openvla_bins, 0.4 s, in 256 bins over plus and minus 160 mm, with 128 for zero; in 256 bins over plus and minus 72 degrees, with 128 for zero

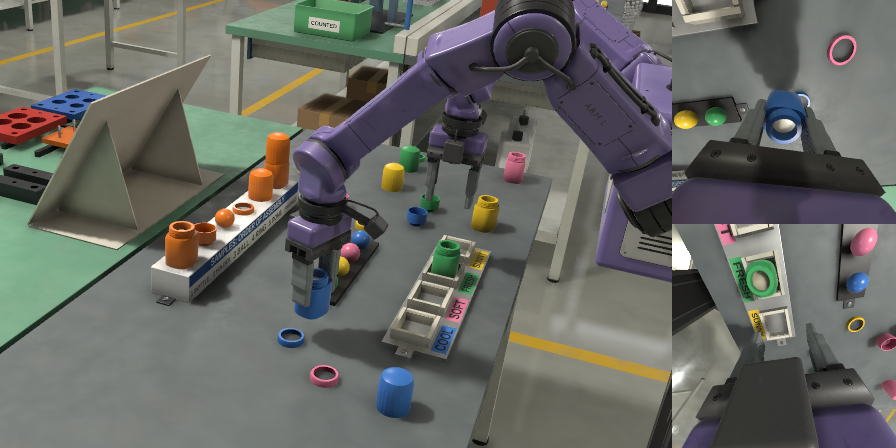R 204 -50 1441, -9 90 42, -94 -22 27, 61. L -33 98 1201, -10 90 43, -60 29 -74, 49. Base. Camera 682, 9 -90 -42

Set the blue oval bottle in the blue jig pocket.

128 113 197 128 128 128 165 199 122 134 129 114 122 119 128 128 128
